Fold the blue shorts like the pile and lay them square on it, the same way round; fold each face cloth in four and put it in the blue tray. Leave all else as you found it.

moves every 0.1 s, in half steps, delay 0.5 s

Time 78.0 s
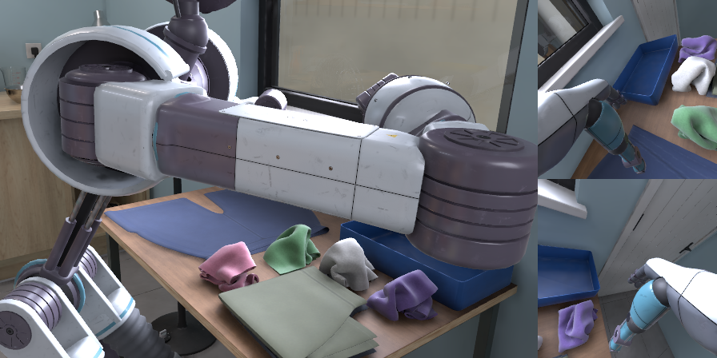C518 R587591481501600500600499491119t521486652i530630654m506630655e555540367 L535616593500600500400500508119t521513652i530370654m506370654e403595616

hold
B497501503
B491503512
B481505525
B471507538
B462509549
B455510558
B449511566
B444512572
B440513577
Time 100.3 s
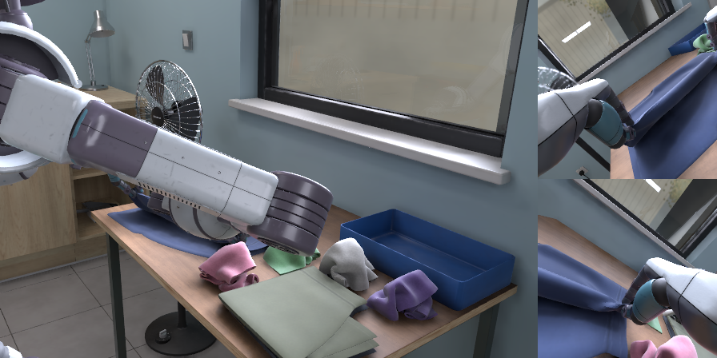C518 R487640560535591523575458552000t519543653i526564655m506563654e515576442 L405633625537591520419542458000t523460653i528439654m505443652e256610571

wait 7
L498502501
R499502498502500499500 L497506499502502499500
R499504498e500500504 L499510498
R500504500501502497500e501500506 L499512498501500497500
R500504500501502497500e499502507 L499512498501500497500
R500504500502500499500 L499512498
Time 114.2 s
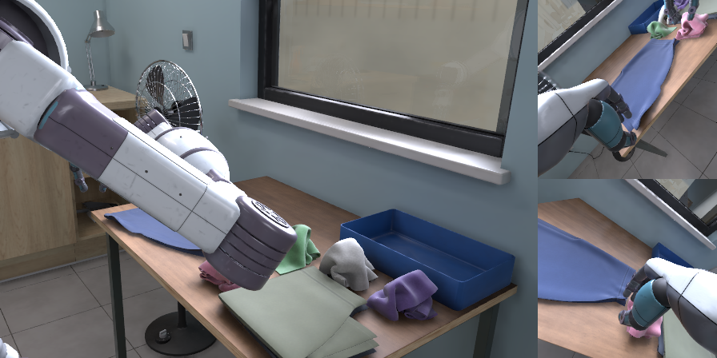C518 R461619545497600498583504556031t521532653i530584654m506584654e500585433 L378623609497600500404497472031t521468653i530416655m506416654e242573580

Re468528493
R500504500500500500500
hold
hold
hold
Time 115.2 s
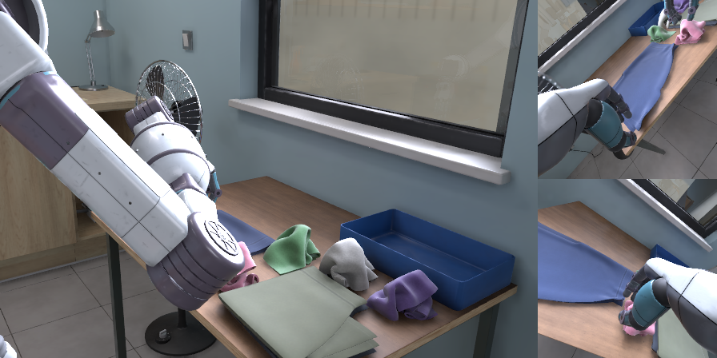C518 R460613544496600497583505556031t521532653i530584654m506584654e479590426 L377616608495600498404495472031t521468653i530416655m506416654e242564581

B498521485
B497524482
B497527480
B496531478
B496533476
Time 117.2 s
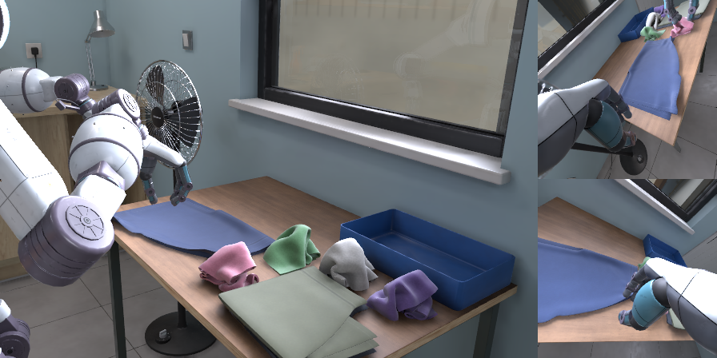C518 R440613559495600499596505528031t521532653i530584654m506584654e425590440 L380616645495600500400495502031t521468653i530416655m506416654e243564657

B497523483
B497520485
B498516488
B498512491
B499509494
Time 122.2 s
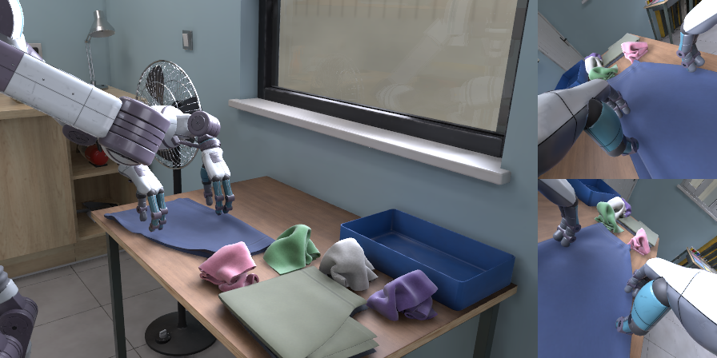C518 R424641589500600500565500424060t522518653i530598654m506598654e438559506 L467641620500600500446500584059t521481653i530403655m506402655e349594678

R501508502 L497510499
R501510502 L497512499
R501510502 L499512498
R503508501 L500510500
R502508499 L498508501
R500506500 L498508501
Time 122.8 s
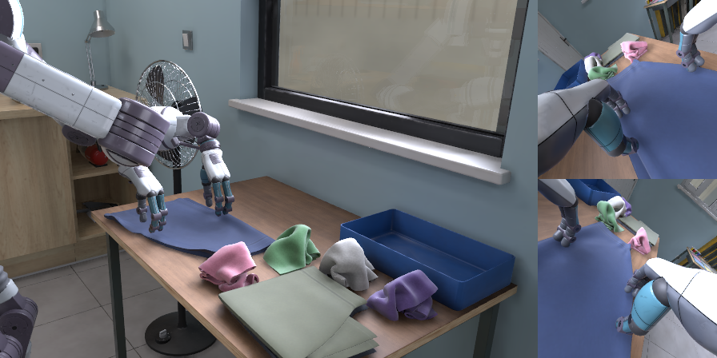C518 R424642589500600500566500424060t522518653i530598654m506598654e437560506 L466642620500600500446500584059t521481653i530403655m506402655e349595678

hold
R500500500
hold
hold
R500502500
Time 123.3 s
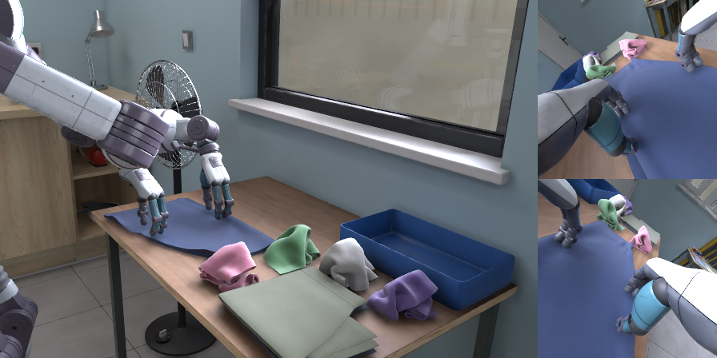C518 R424645589500600500566500425060t522518653i530598654m506598654e437561506 L466645619500600500446500584059t521481653i530403655m506402655e349595677

R500504500 L500504500
R500506500 L500508500
R500506500 L500508500
R500506500 L500506500
R500506500 L500508500
R498506501 L500508500
R498506501 L500508500
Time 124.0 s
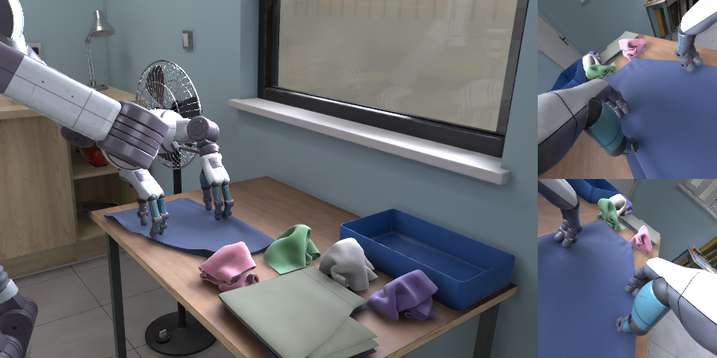C518 R424645589500600500566500424060t522518653i530598654m506598654e437561506 L466646619500600500446500584059t521481653i530403655m506402655e348595677

R500508500 L500508500t500501500
L500508500
Li500499499
R500508500
Lt501500500i500498500
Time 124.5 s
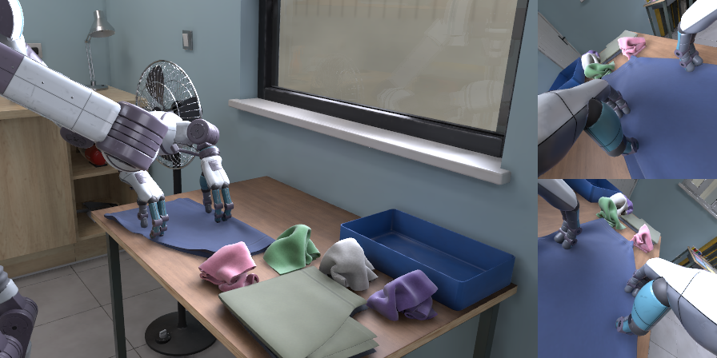C518 R424647589500600500566500425060t522518653i530598654m506598654e436562506 L466648619500600500446500584059t521481653i530403655m506402654e348596677

Rm500500501 L501508502500500500500
Rt499499500
Ri500500501
Lm499499500
R502506499t500503500i500497500m500497500 L500506500t500497500i500503500m500502500
Rt500505500i500494500m500495500 Lt500495500i500505500m500504500
Rm500495500
R500506500i500494500m500495500 Li500505500m500504500
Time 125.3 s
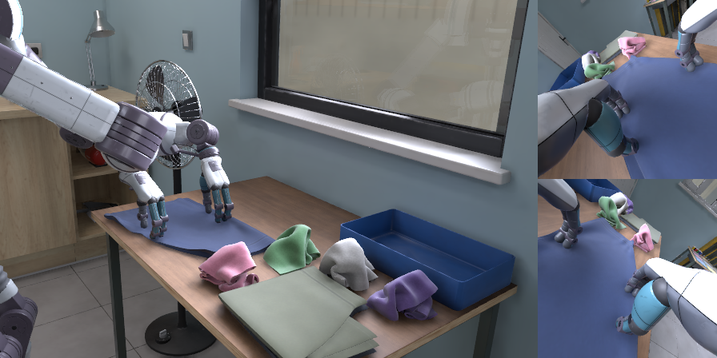C518 R424647589500600500566500425060t522519653i530598654m506598655e436562506 L466648619501600500446501584059t521482653i530402654m506402654e348596676

Rt500504500i500493500m500495500 Lt501496500i500505500m500504500
Rt500504500i500493500m500495500 Lt501496500m500504500
Rt500505500i500493499m500495500 Lt501495500i500505500m500504500
Rt500505500i500492499m500495500 Li500505500m500504500
Rt500505500m500495500 Lt500495500i500505500m500504500
Rt500506500i500495500m500495500 L501508502t500495500i500505500m500504501
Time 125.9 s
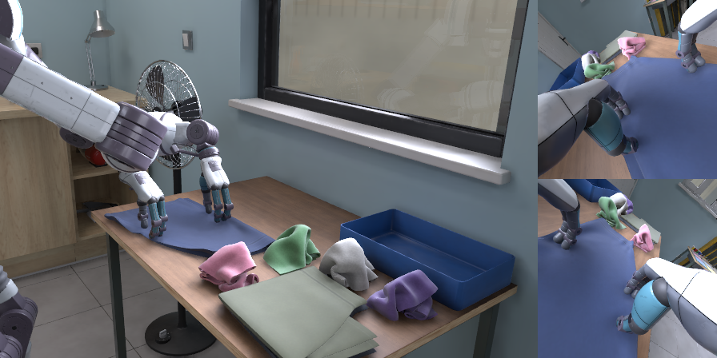C518 R424647589500600500566500425052t522521653i530593655m506593655e436562506 L466648619501600500446500584053t521480653i530407654m506406654e348596677

Rt500506500i500495500m500495500 Lt500495500i500505500m500504501
R502506499t500507500i500495500m500495500 Lt500494500i500506500m500505500
Rt500507500i500494500m500495500 Lt500494500i500506500m500506500
Rt500508500i500494500m500495500 Lt500494500i500506500m500505500
Rt500508500i500493500m500495500 Lt500493500i500507500m500505500
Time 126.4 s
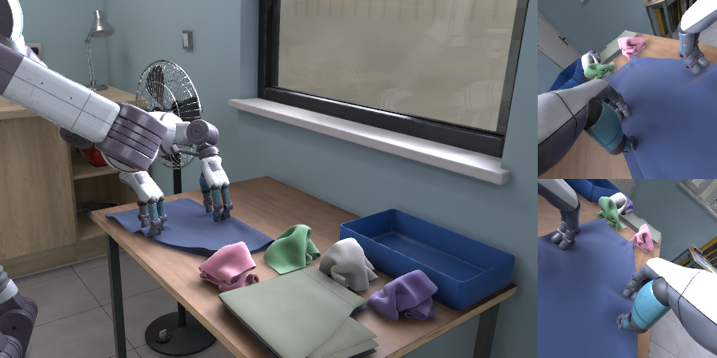C518 R424647589500600500566500425041t522524654i530584655m506585655e436562506 L466648619501600500446500584044t521477653i530413655m506412654e348596677

Rt500508499i500493499m500495500 L501506502t500493500i500507500m500506500
Rt500509499i500492499m500494500 Lt500493499i500508499
Rt500508499i500493499m500494499 L501508502t500493499i500508499m500506499
Rt500507500i500494500m499494500 Lt500493499i500508499m500506499
Rt500504500i500494500m499495500 L499508503m500505500
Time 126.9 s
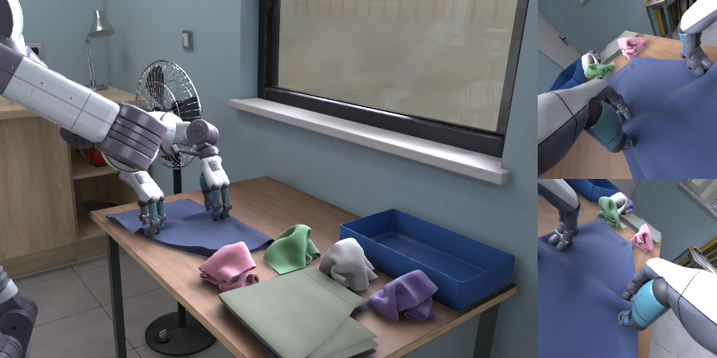C518 R424647589500600501566500425027t521530654i530577655m506578655e436562506 L466648619501600500446501584033t521472654i530419655m506418655e348596676

Rt500502499i500493499m500495500 Lt500494500i500507500m500504501
Ri500492499m500494500 Lt500499500i500506500m500505500
Ri499497499m500494499 Li500508499m500506500
Rt500505499i499497499m500499499 Li500507498m500506499
Rt501515497i499492497m501497498 Lm500506499
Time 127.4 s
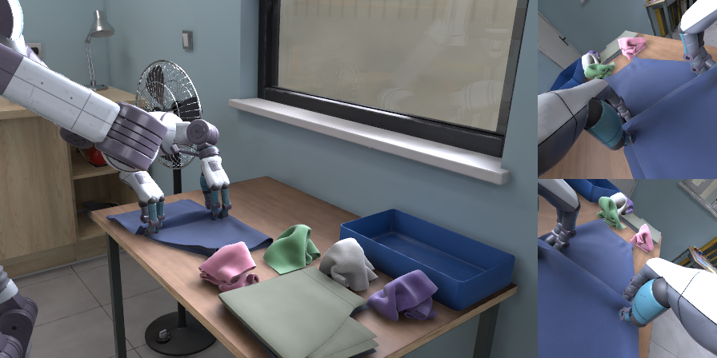C518 R424647589500600501566500425012t521537654i530569655m506569655e436562506 L466648619501600500446500584017t521465653i530429655m506427654e348596676

Rt502525493i499485494m501494496 Lm500506500
Rt503532489i499480491m501490495 Lm500506500
Rt503531489i499479491 Lt501492499i499503499m500502499
Lt502481495i499510496m500504496
Lt503471491i499517493m500508495
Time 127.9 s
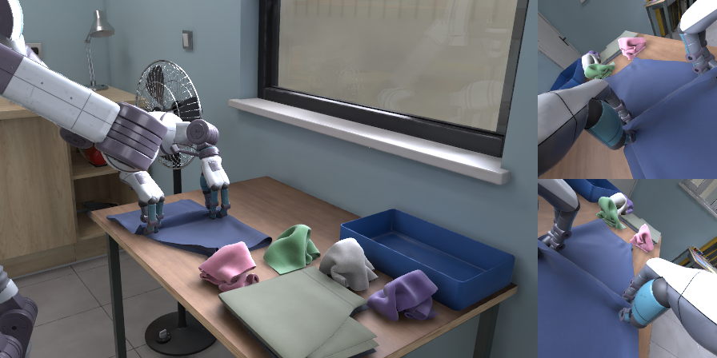C518 R424647589500600500566500424009t521536654i530565655m505565655e436562506 L466648619501600500446501584010t521465654i530437655m506433655e348596676

Rt504531489 Lt503469489i499519491m501509495
Ri501479491m501490495 Lm501507497
Li497518492m501507497
Lt503471490
Li499519492
Lt502470489m500508496
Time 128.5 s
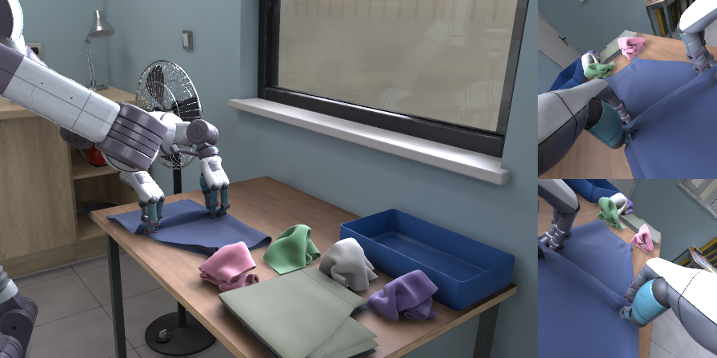C518 R424647589500600500566500424005t521539653i528564655m506564654e436562506 L466648619501600500446500584003t522461653i531438654m506438653e348596677

Lt502469489i498519491
Lm500508496
hold
hold
hold
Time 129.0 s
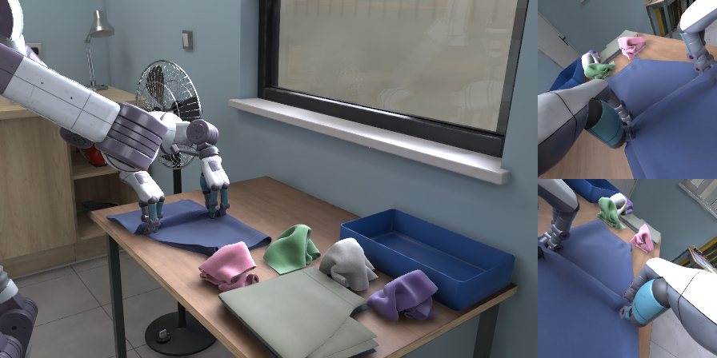C518 R424647589501600500566500424005t521539653i528564655m507564654e436562506 L466648619500600500446500584001t522461653i531439654m507439653e348596677

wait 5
R499502498 L503500501
R499492498 L501490502500498500500
R500482500499498503500 L502478503
R500470500 L501466502500498500500
R502462499500496500500 L499460503500496500500
R502460496500492500500e513470495 L499458503500492500500
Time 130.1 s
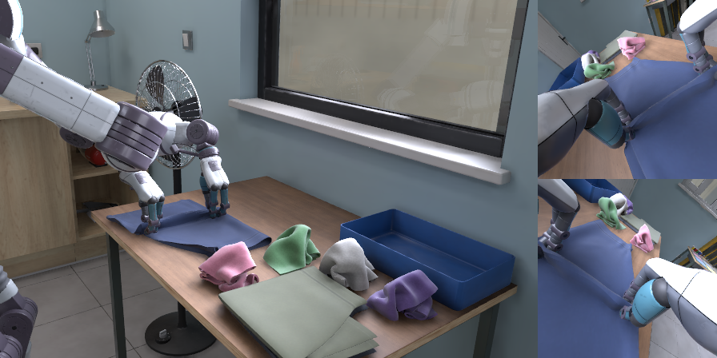C518 R424647589501600500566500424005t521539653i528564655m507564654e436562506 L466648619500600500446500584001t521461653i528439654m506439653e348596677

R504460495498490501500 L498458504500490500500
R507458496498488501500t503532489 L498458505500490500500
R510458494501488502500e515464487 L498460508499490503500
R511458491501490502500e522446490 L498458508498490501500
R513462490500490500500i500478491m500490496e523434496 L498462508500490500500
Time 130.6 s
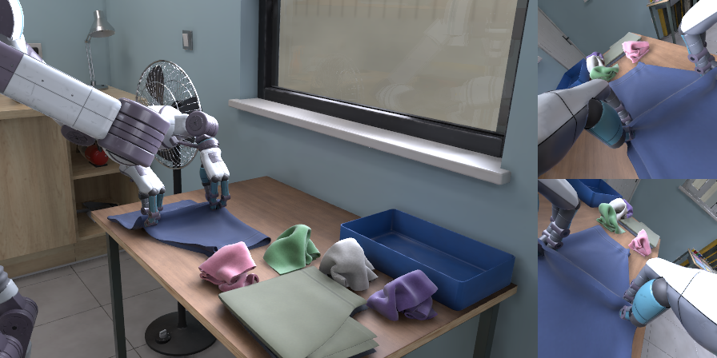C518 R425640589500600500567500426004t521539654i528564655m507564654e437560505 L466640620500600500443500582001t521460653i528439654m506439653e348595678

R511466491500490500500e519446496 L497468506500490500500
R510474494t503532488m500489495e511466491 L498474505500492500500
R506482494499496503500t503534488 L498484504
R505488497 L502490503501498502500
L501496502
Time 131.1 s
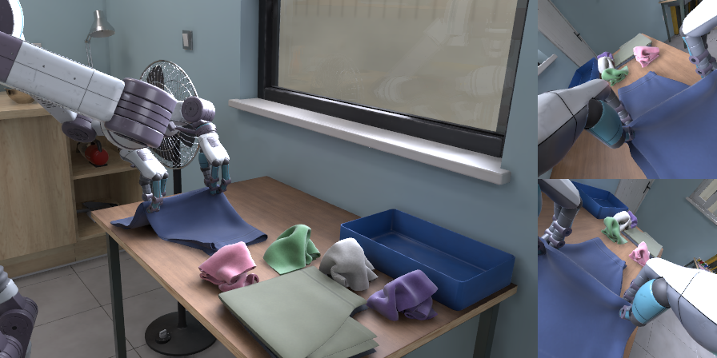C518 R427629587500600500574500433004t521540654i528564655m507564654e442549503 L465629621500600500436501577001t521460653i528439654m506439653e347592682

Rm500489495
hold
R500500500
hold
hold
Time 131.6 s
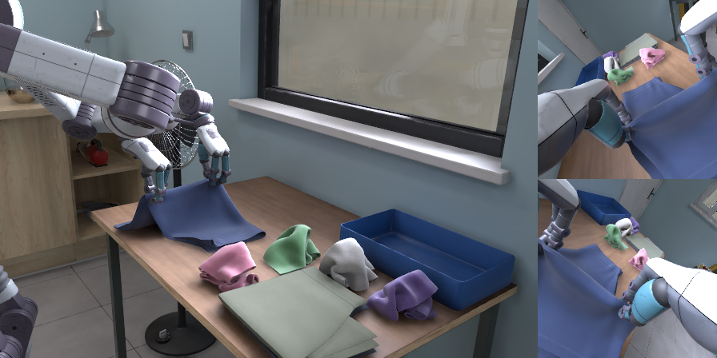C518 R429623586499600500577501437004t523538654i532562655m507563655e445540501 L465623623500600500432500573001t521460653i528439654m506439653e347591683

hold
R504492495499496498500 L500492500499496498500
R510482490499492498500 L500482500499494498500
R515470487498490497500e513448490 L501470497499490498500
R518464483498488497500e518424495 L500466496498488497500
R521456481498486497500e514424485 L502460496498486497500
R525456479498484497500e509440472 L501456497496484498500
R529452479498484497500e506446467 L503452494495484496500
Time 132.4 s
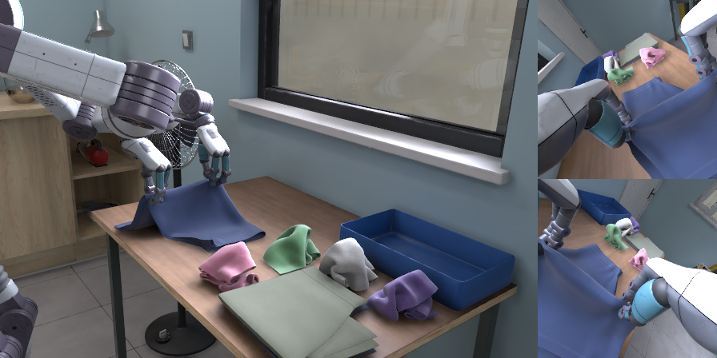C518 R429623585500600500578500437004t523538654i532562655m506562655e445540501 L465623623500600500431500573001t521460653i528439654m506439653e347591683

R528452477498484497500e504448463 L503454494498484497500
R528452477498482497500e502448462 L503454494498484497500
R529452479497482495500e501448461 L504450495497482495500
R529454479497484495500t502535487e499452462 L502454492497484495500
R529454479499484494500e495452459 L502454492497484495500m501509496
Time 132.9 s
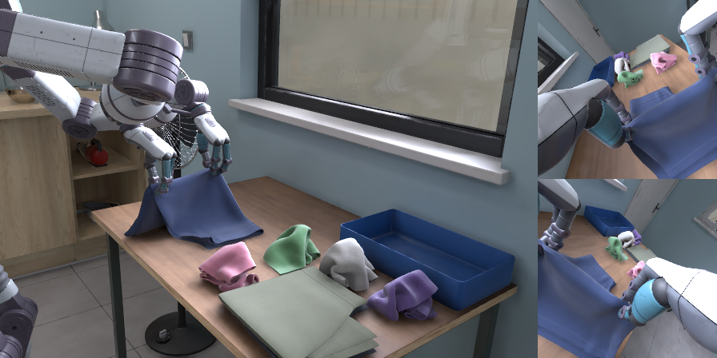C518 R435613581503600498585496447004t523538654i532562655m506562655e448524497 L466613622503600498423504564001t521460653i528439654m506439653e346590684

R531454478499484494500e494450457 L505454493497484495500
R529454479499484494500e491452457 L504452491499484494500
R529454479498484492500e490456455 L503456489499482494500
R530452480500482491500e488454454 L504452491498482492500
R530456480499482494500e487456452 L503454489498484492500
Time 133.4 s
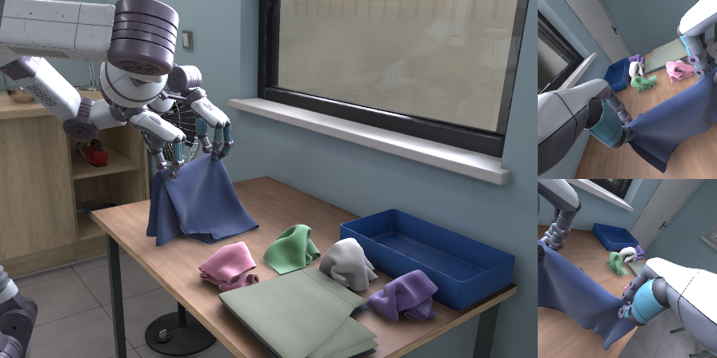C518 R443601575508600497592492461004t523538654i532562655m506562655e449511487 L467601620508600496415509552001t520460653i528439654m506439654e347591683

R529456479499484494500e484460452 L503456489499484494500
R532454479498484492500e481460451 L505454488499484494500
R535454480498484492500e479478443 L505456488499484494500
R535458480501482493500 L504458486498482492500
R536460478501482493500 L504460486498482492500
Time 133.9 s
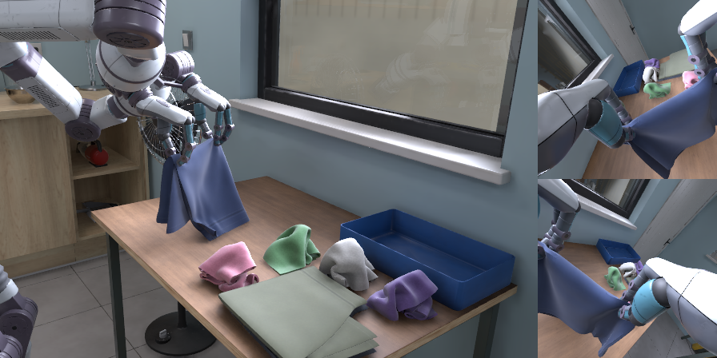C518 R451588570515599497596485475003t523538654i532562655m506561655e446498475 L468588618514599495409515538001t520460653i528439654m506439654e350592681

R538458478500482491500 L505458484498482492500
R539460480500482491500 L507460484501482493500
R541464479501480493500 L508464482501480493500
R543466478503480494500e464482437 L508464482501480493500
R545466479503480494500e464482440 L509466479501480493500
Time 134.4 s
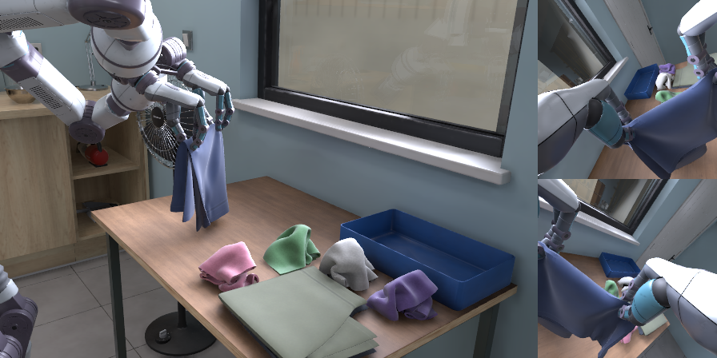C518 R460577564521598498597479491003t524538654i532562655m506561655e441491461 L470577615521598495405522523001t520460653i528439654m506439654e354592677

R545466479502480492500e465488446 L509466479501480493500
R542470481502482492500 L510470481502482495500
R537476484502484495500 L509476483502484495500
R533478488502486495500 L508480486502486495500
R525484491502490496500 L506486490501490497500
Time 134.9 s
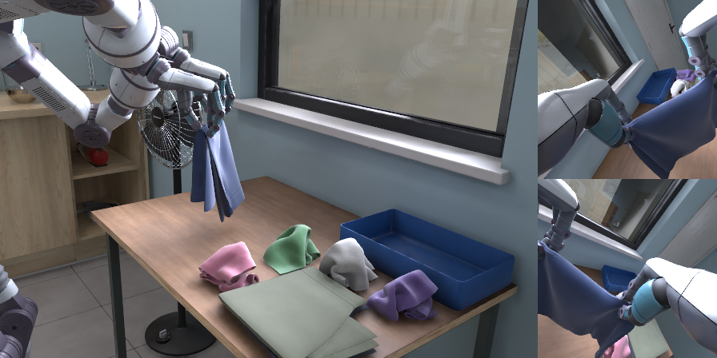C518 R471567559528596502596472507003t524538654i532562655m506561655e434485446 L472567611529596498404529506001t520460653i528439654m506439654e362594670

R513492495 L503492494
R504496500502498499500
R501500502
hold
L498500501
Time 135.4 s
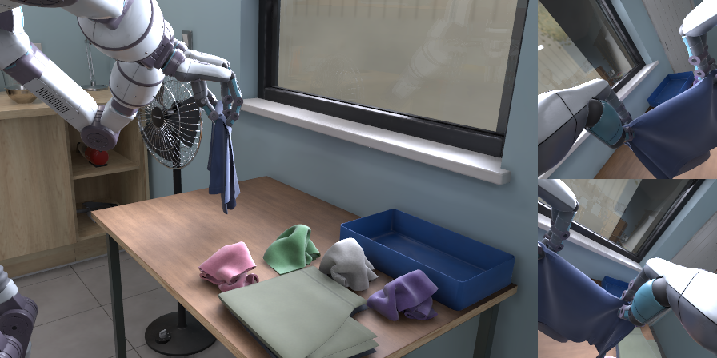C518 R481559555533594507592466522003t524538654i532562655m506561655e426483435 L474559606534594503406534491001t520460653i528439654m506438654e370594663

hold
hold
hold
hold
hold
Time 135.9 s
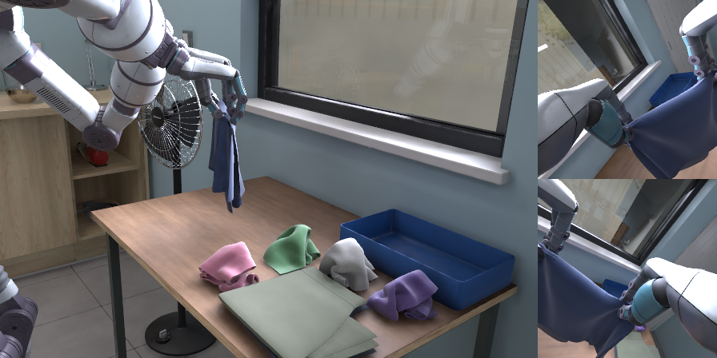C518 R483558555534594509591465524003t524538654i532562655m506561655e425484433 L475559605534594504407534490001t520460653i528439654m506438654e372593661

L500500500499500498500
hold
hold
hold
hold
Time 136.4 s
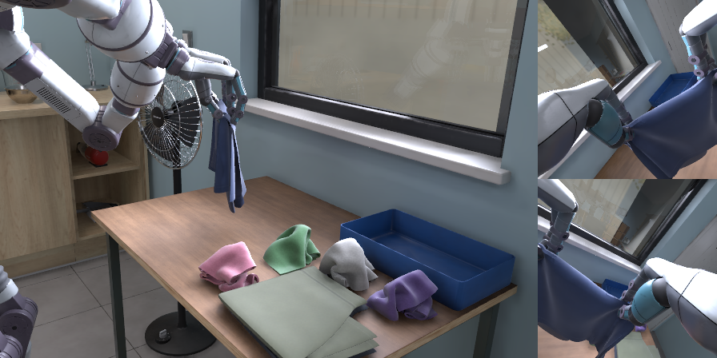C518 R483558555534594509591465524003t524538654i532562655m506561655e425484433 L475559605534594504407534490001t520460653i528439654m506438654e372593661

hold
hold
B500498501
B501496502
B501493503
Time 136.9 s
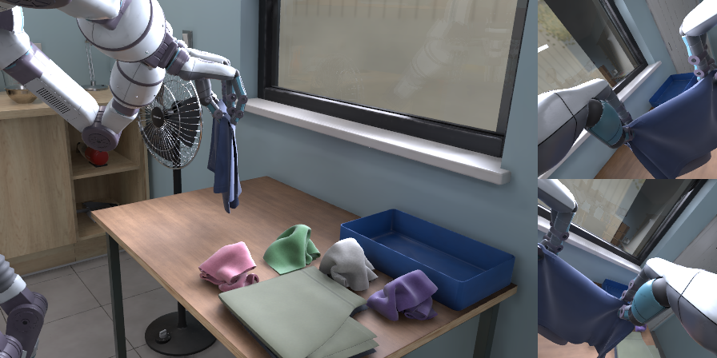C518 R483558555534594509591465524003t524538654i532562655m506561655e425484433 L475559605535594504407535490001t520460653i528439654m506438654e371594661

B501490504
B502488505
B502486506
B503484507
B503481508
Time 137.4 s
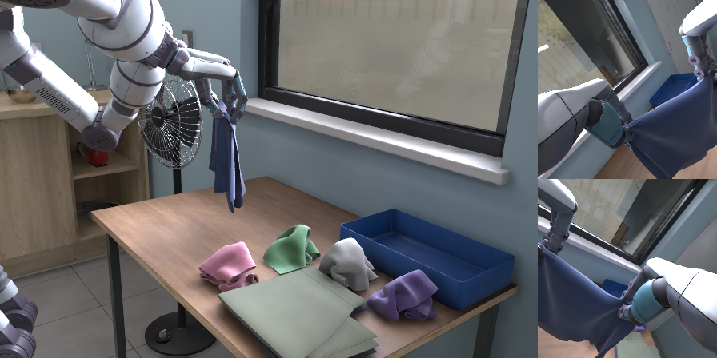C518 R483558555534594509591465524003t524538654i532562655m506561655e425484432 L475559605535594504407535489001t520460653i528439654m506438654e371594661

B503479509
B503477510
B504475511
B505473511
B505471512
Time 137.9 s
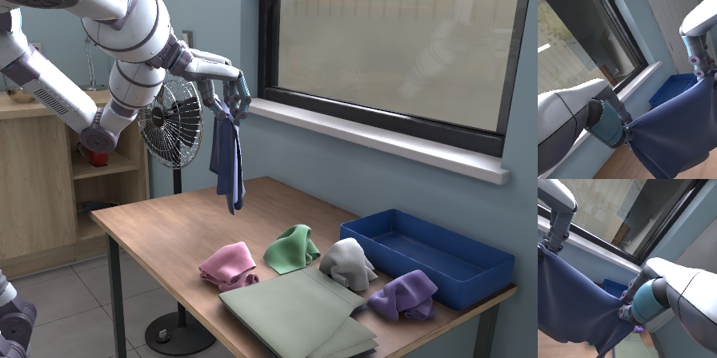C518 R485558551533594509590465526003t524538654i532562655m506561655e430484428 L476559602534594504407535488001t520460653i528439654m506438654e371594656

B505470513
B505468514
B505466514
B505465515
B506464516
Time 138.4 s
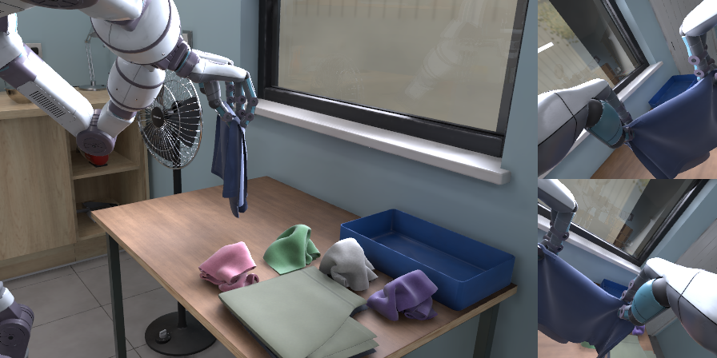C518 R490558546533594511589465529003t525538654i532562655m506561655e439484421 L479559596534594505408535484001t520460653i528439654m506438654e372594646

B506463516
R500500500 B506461516
B506460517
L499498498 B507460517
B507460517
